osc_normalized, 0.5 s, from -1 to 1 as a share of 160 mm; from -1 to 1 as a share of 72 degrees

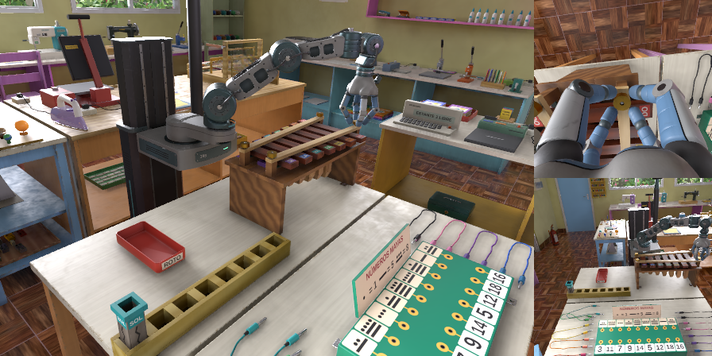R 562 386 259, 0 -1 -100, 62 -78 1, 34, tips 0 -26 157, 26 0 157, 0 26 157, -26 0 158. Base. Camera 1126 -845 642, -56 71 -44, 77 64 5

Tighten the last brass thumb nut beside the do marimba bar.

[-0.001, -0.002, 0.004, 0.000, -0.002, 0.829, 0.58, 0.000, 0.000, 0.000, 0.000, 0.000, 0.000, 0.000, 0.000, 0.000, 0.000, 0.000, 0.000, 0.000, 0.000, 0.000]
